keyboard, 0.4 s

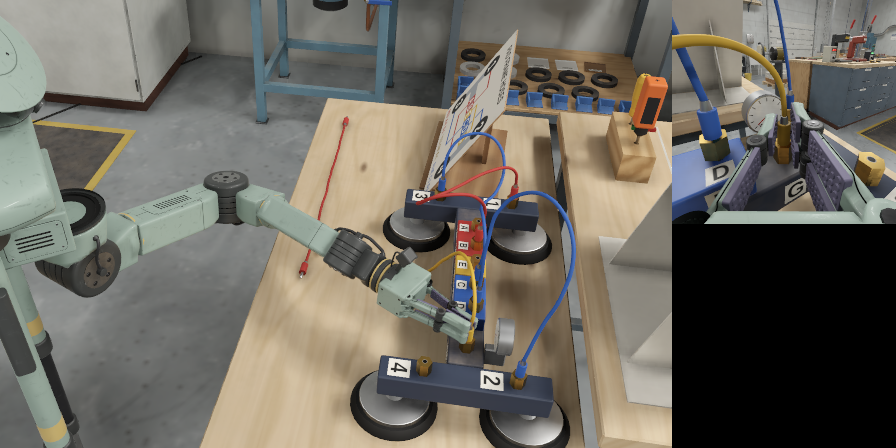R 221 877 836, 77 5 -64, -64 -1 -77, 14. Base. Camera 1023, 1 62 78, 100 -1 0

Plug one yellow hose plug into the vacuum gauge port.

> r4 x14
